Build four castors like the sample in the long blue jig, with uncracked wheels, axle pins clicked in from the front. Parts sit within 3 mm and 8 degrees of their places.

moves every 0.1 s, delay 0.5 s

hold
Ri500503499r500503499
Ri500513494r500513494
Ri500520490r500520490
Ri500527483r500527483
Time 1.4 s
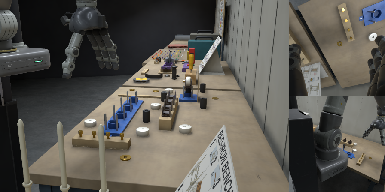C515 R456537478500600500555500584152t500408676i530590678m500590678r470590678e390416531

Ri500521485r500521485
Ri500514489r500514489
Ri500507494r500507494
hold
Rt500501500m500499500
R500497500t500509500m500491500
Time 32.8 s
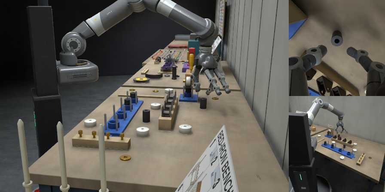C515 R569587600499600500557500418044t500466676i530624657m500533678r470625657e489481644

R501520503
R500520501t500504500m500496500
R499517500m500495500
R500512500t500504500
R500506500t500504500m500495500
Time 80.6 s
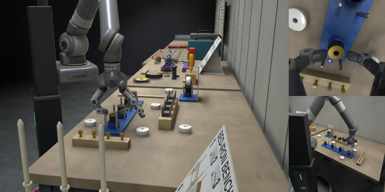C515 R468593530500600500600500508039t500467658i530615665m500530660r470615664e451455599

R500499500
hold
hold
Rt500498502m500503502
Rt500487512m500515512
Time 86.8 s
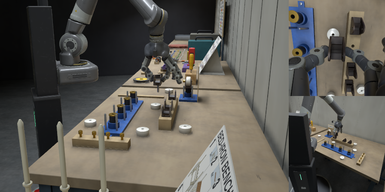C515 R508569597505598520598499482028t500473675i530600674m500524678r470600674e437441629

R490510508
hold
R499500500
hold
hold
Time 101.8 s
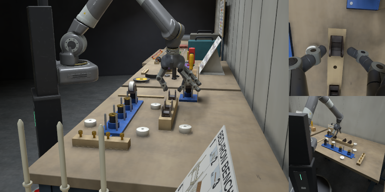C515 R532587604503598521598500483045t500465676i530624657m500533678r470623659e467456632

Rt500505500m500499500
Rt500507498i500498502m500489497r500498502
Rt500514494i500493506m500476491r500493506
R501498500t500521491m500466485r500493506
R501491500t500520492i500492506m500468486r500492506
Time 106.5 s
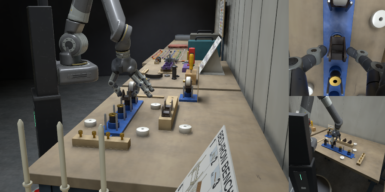C515 R477585585505598520598499482043t500466676i530618662m500532678r470618663e436441624

R486496483496537512500i500501500
R487501484495539512500
R488503486494539512500
R489504486493539511500
R489503487492539510500e515503504
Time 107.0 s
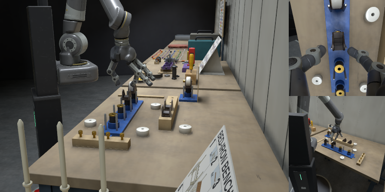C515 R474571582502598517592505462053t500461676i530624657m500537678r470625657e424439627

R489503488491538510500
R490503488490538509500
R490503488490538508500
R490502488489538507500
R491503489487538507500
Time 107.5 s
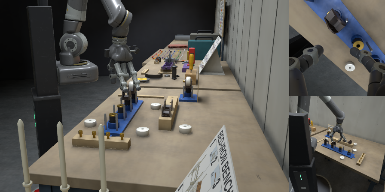C515 R467572573491599509539512409059t500458676i530625657m500540678r470625657e429439628

R491503489486538507500
R490503489486538506500
R490503489485537505500
R490502488484537504500
R491502488483537504500
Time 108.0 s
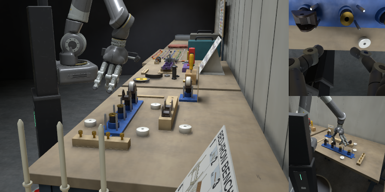C515 R461573566479598501466494406059t500458676i530625657m500540678r470625657e439442631

R491503488482536503500
R490505488481535502500
R489506488480536502500
R489509487479535502500
R489513487479534501500
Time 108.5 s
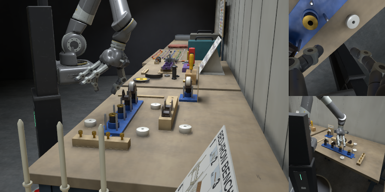C515 R456575560468595494415468458059t500458676i530625657m500540678r470625657e456449639

R488515487478534500500
R487517485477533499500
R487520484478531498500
R486523485480528498500
R489522489485519499500
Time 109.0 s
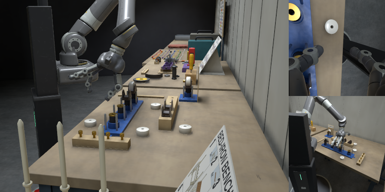C515 R450578553457589485413464534059t500458676i530625657m500540678r470625657e478468648

R494518494491510500500
R498509498
R499503499
R499500500500500499500
hold
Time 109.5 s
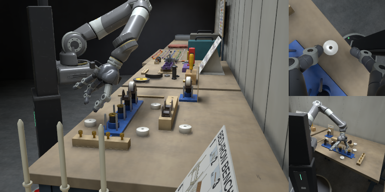C515 R442589544448583479450491586059t500458676i530625657m500540678r470625657e496494648

R501501500
R503508500e501501498
R504515500
R503519500
R502520501t500504500m500496500
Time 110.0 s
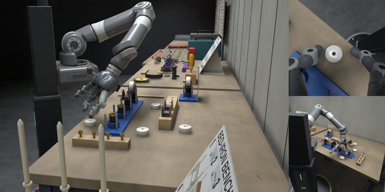C515 R441593543447582477455496589059t500458676i530625657m500540678r470625657e497497648

R501517500m500495500
R500512500t500505500m500495500
R500506500t500505500m500495500
Rt500499500m500495500
Rm500495500
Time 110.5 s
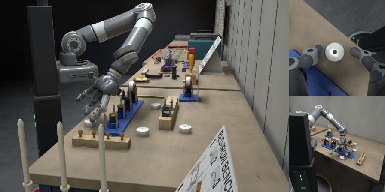C515 R443599543447582477455496589059t500458676i530625657m500540678r470625657e499501646

Rm500495500
Rt500508499i500498501m500489497r500498501
Rt500517496i500495504m500477492r500495504
Rt500524493i500493506m500469487r500493506
Ri500492506r500492506
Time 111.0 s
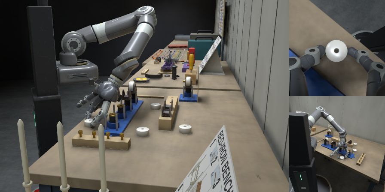C515 R443604543447582477455496589048t500461676i530625657m500532678r470625657e500503645

R500499500t500524494i500492506m500468488r500492506
R500495500t500523494i500492506r500492506
R500489501500499500500i500492505r500492505
R502482503502498501500i500492505r500492505
R505475506504495502500i500492505r500492505
R512466512511486505500i500492505r500492505
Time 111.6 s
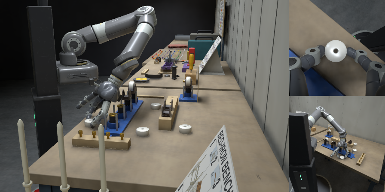C515 R443604543448582477455496589043t500463675i530616664m500529677r470616664e500503645

R518460520518478507500i500492504r500492504
R521462522523473509500e473455514
R520468521525470509500i500496502
R519475520525470509500i500496502r500497501
R519481520525470509500
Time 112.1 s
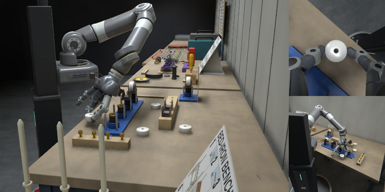C515 R445594545447582478449490585043t500464675i530604672m500530678r470604672e496494650

R518486519526470508500
R518489517527470507500
R517490517527471507500
R517490518526471506500
R517490519526471505500
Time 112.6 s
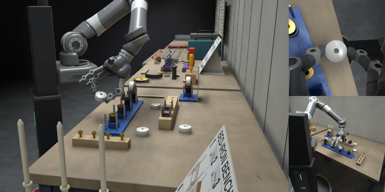C515 R455577557445582484419452535042t500464675i530596676m500530678r470596676e480472655

R518489519527471505500
R519491520528471504500
R520494521528471503500
R520499521526472503500
R519504521523476503500
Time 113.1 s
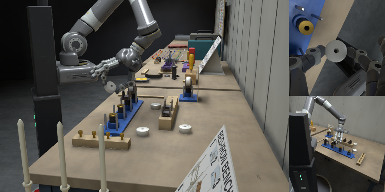C515 R465571567441580491428443461042t500464675i530595677m500530678r470595676e470460648

R516509517517483502500
R510512510510491500500
R504508505505497500500
hold
R500500500500500499500
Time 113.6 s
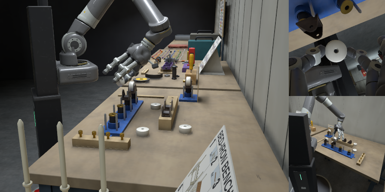C515 R475568579438578497470473409042t500464675i530595677m500530678r470595676e466456642

hold
hold
R499503500
R498506501
R498507501500500501500
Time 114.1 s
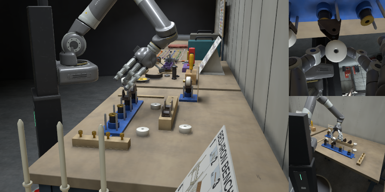C515 R479571583437578500483485403042t500464675i530595677m500530678r470595676e468458641

R499507501500500502500
R501508500501500506500
R503509500502500511500
R505509499503500514500
R505510499503500514500
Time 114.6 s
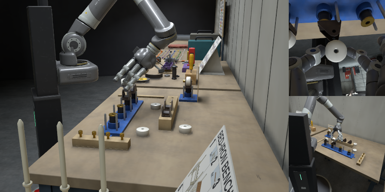C515 R478573583437578500483485403042t500464675i530595677m500530678r470595676e469459641

R504510499502500511500
R503511499501500508500
R501511500501500505500
R500511500501500503500t500517496m500475492
R500507500t500506499m500491498
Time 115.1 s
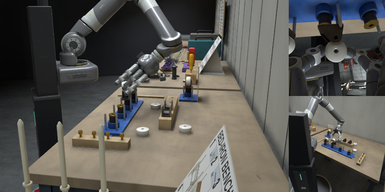C515 R479577583425566502485486402042t500464675i530595677m500530678r470595676e483471640

R500503500t500499500m500501500
R500501500500500500500t500498500m500502500
Rt500497500m500502500
Rt500496500m500503500
Rt500495500i500515492m500506500r500514493
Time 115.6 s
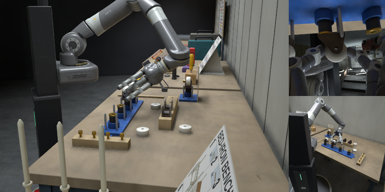C515 R480583583417556503487486402043t500464675i530595677m500530678r470595676e489480638

Rt500497500i500517491r500520489
Rt500499501i500517490r500519488
R500498500i500515489r500515489
R500490500i500513490r500511491
R500480500i500510492
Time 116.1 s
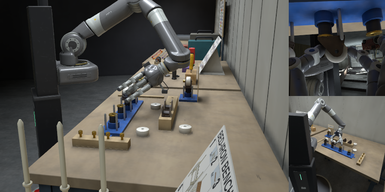C515 R480584583417556503487486402051t500460675i530595676m500535678r470596676e489480638

R502473499502499499500r500504497
R507470497505497497500t500505500i500502498m500496500r500502498
R519476491512490490500t500506500m500495500
R529485485519483483500t500502500m500498500
R531492484522478480500t500507498i500498502m500490498r500501499
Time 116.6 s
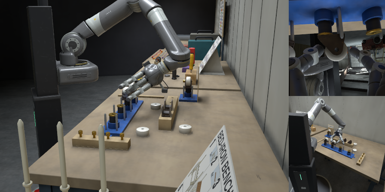C515 R480581583417556503487486402057t500458676i530621660m500539678r470622659e487478639

R530495485522475479500t500502500i500501500m500499500r500504496
R528497487520473478500t500507498i500498502m500492498r500503497
R526498487518472478500t500499501i500501499m500502501r500505496
R525498487515471478500t500499500
R526499487513470478500m500504501
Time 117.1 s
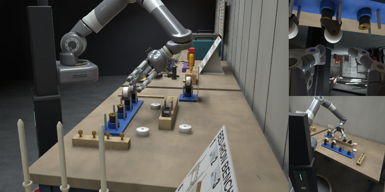C515 R490569579429570502506509401050t500462676i530624657m500535678r470620661e477466632

R527504487510468478500r500504496
R528510486508468478500t500499500
R529515486505469479500r500503497
R529518485503471481500r500504496
R522518489501480486500
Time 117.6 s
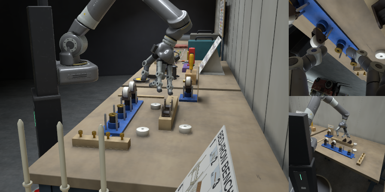C515 R506568571460592501562528426043t500466676i530624658m500532678r470622660e465456623

R513516494500490492500
R506510498500496496500
hold
hold
hold
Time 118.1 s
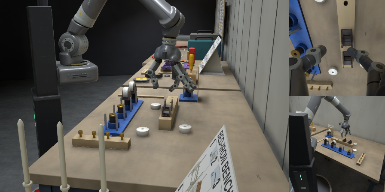C515 R522575564494600500597505476046t500465676i530623658m500534678r470622660e460454615

R500509500
R500518500
R499522500
R500521500t500504500m500496500r500503497
R500518500t500505500m500495500
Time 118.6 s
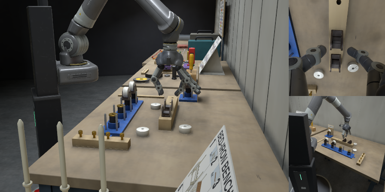C515 R525578563499600500598501482046t500465676i530623658m500534678r470622660e460455614

R500513500m500495500
R500506500t500505500m500495500
Rt500505500m500495500
Rm500495500
R500500500t500500501m500499500
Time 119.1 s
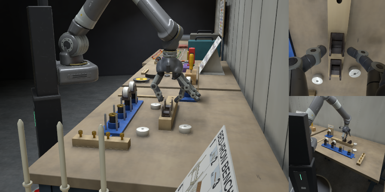C515 R524588563499600500598501482042t500466676i530623658m500532678r470621660e465458612

Rt500508498i500499500m500488496r500502498
Rt500516494i500496503m500476490r500499501
R500499500t500522491i500493506m500467485r500495504
R500492500i500493505m500469486r500493505
R500484500t500521492i500495504m500468486r500492506
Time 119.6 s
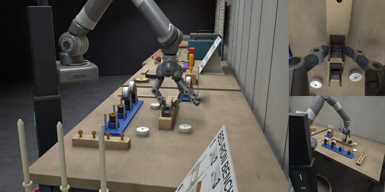C515 R525590563500600500598500482032t500471676i530623658m500526678r470621660e465459611

R499477500i500495503r500492505
R500473500i500494504r500492505
R499471500r500493504
R494472499500500500500i500494504r500493504
R477477497r500493504
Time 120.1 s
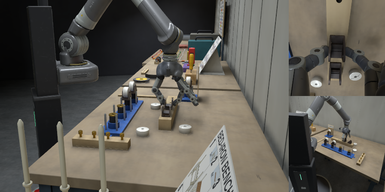C515 R525587563500600500598500482028t500473675i530612667m500524677r470613666e464458612

R459482495
R447487494i500499500r500496502
R442491493
R441494493
R441497493i500497501r500498501
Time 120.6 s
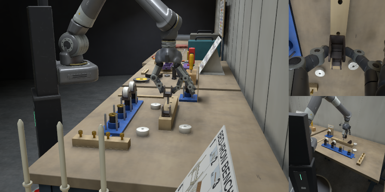C515 R520573562500600500598500482028t500473675i530604672m500524677r470602673e455451615

R444501493i500496502
R450504494i500495502
R464506496i500495502
R480507498
R492505499
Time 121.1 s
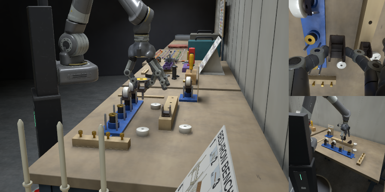C515 R489569558501600500598499482028t500473675i530602673m500524677r470598675e435442618

hold
hold
hold
R500505501499500500500
R499512501
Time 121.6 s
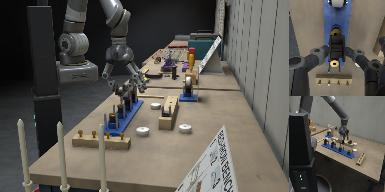C515 R473572556500600500598500482028t500473675i530596676m500524677r470597676e429440619

R499517501
R500519500
R500517500
R499515501
R499512501
R500509501t500516495i500499500m500475491
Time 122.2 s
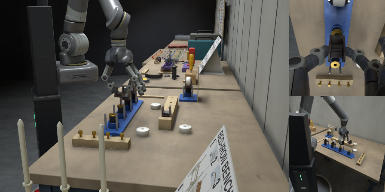C515 R472576556500600499598500482028t500473675i530596676m500524677r470597676e431441617

R500505500t500505499m500491498
R500502500t500499500i500501500m500501500
Rt500498500i500501500m500502500
Rt500497500m500503500
Rt500496500m500503500
